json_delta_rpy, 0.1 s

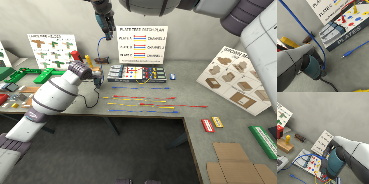R 741 167 1155, 7 -5 -100, 100 1 7, 0, tips 23 45 132, 27 69 135, 9 55 79. L 716 340 813, -6 11 -99, -100 -6 5, 1, tips 22 -42 153, 24 -73 155, 9 -54 93. Base. Camera 222 3 1353, 63 3 -78, 4 -100 0

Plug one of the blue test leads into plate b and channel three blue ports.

{"left": {"grip": 0.00, "thumb": {"thumb_x": 0.0, "thumb_y": -1.0, "thumb_z": 0.0}, "index": {"index_x": 0.0, "index_y": 2.1, "index_z": 0.1}}}
